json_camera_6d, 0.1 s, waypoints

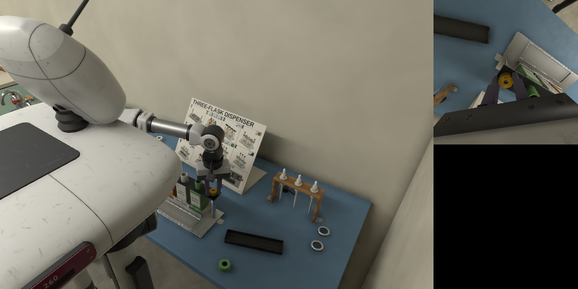R -12 165 1034, 0 83 56, -99 9 -13, 28. Base. Camera 852, -1 -83 -56
{"arm": {"position": [-0.012, 0.165, 1.034], "rotation": [0.153, 0.549, -0.822, -0.988, 0.086, -0.126], "gripper": 0.028}, "base": [0.000, 0.000, 0.000]}

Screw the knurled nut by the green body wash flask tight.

{"arm": {"position": [-0.012, 0.164, 1.034], "rotation": [-0.329, 0.522, -0.787, -0.944, -0.185, 0.272], "gripper": 0.021}, "base": [0.000, 0.000, 0.000]}
